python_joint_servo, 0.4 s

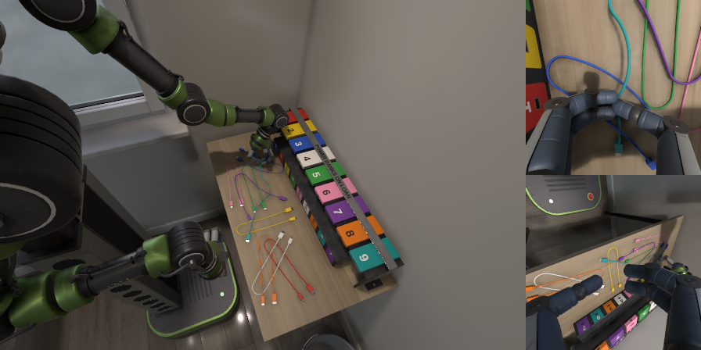R joints -4 -46 136 -9 -79 -77, 231 -156 176, 24 53 -81, 0 84 54, 25, tips 0 -22 130, 12 21 130, -12 21 130. L joints 4 23 47 2 -112 -18, 488 215 22, -4 -23 -97, -99 16 0, 0, tips 0 7 129, 12 -3 131, -12 -3 131. Torso joints 782. Base. Camera 260 -436 910, 20 54 -82, 95 -33 1
right.servo_j([-0.066, -0.811, 2.371, -0.151, -1.381, -1.343])
right.gripper.move(0.025)
right.move_thumb(0.000, -0.022, 0.130)
right.move_index(0.012, 0.021, 0.130)
right.move_middle(-0.012, 0.021, 0.130)
left.servo_j([0.074, 0.393, 0.827, 0.031, -1.953, -0.318])
left.gripper.move(0.000)
left.move_thumb(0.000, 0.007, 0.129)
left.move_index(0.012, -0.003, 0.131)
left.move_middle(-0.012, -0.003, 0.131)
torso.move(0.782)
base.move(0.000, 0.000, 0.000)

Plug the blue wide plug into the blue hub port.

right.servo_j([-0.064, -0.811, 2.370, -0.151, -1.380, -1.344])
left.servo_j([0.167, 0.547, 0.550, 0.216, -1.976, -0.595])
left.move_thumb(0.000, 0.003, 0.127)
left.move_index(0.012, 0.000, 0.128)
left.move_middle(-0.012, 0.000, 0.129)
